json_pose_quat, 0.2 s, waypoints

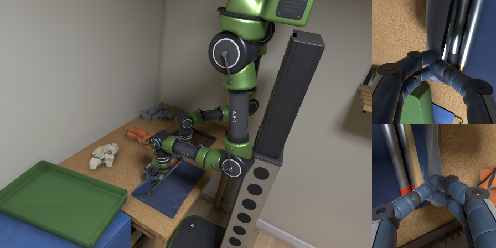R 322 -38 85, 45 -6 -89, 88 -12 46, 0, tips 0 -11 145, 12 3 146, -12 4 147. L 347 168 85, 45 -6 -89, -88 12 -45, 0, tips 0 7 146, 12 -5 147, -12 -6 147. Base. Camera -36 956 939, 25 -81 -52, -92 -37 13
{"right": {"position": [0.322, -0.038, 0.085], "rotation": [0.178, 0.733, 0.638, 0.154], "gripper": 0.000, "thumb": [0.000, -0.011, 0.145], "index": [0.012, 0.003, 0.146], "middle": [-0.012, 0.004, 0.147]}, "left": {"position": [0.347, 0.168, 0.085], "rotation": [0.154, -0.639, 0.733, -0.176], "gripper": 0.000, "thumb": [0.000, 0.007, 0.146], "index": [0.012, -0.005, 0.147], "middle": [-0.012, -0.006, 0.147]}, "base": [0.000, 0.000, 0.000]}

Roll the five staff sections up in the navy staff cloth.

{"right": {"position": [0.305, -0.036, 0.074], "rotation": [0.205, 0.726, 0.632, 0.177], "thumb": [0.000, 0.009, 0.135], "index": [0.012, -0.012, 0.139], "middle": [-0.012, -0.014, 0.137]}, "left": {"position": [0.331, 0.171, 0.074], "rotation": [0.177, -0.633, 0.726, -0.202], "thumb": [0.000, -0.017, 0.133], "index": [0.012, 0.013, 0.138], "middle": [-0.012, 0.012, 0.138]}}
